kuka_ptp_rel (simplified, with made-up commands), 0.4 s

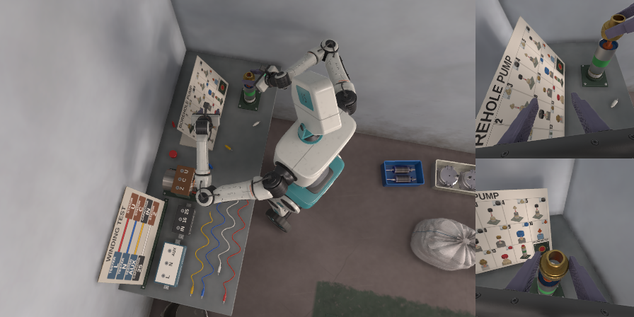R joints 74 43 -72 130 -142 92 74, 521 -132 252, 74 6 -67, 8 -100 1, 59. L joints 59 46 -47 107 -105 75 -1, 549 130 234, 40 -49 -78, -77 -63 0, 70. Torso joints 398. Base. Camera -99 541 1912, 22 -18 -96, -75 -66 -4

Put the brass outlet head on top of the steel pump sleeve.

R: PTP_REL {A1 -0.26, A2 -0.47, A3 -0.07, A4 0.86, A5 -0.47, A6 0.75, A7 1.06}
R: GRIP(54.1)
L: PTP_REL {A1 0.00, A2 0.04, A3 0.02, A4 0.05, A5 0.02, A6 0.00, A7 0.02}
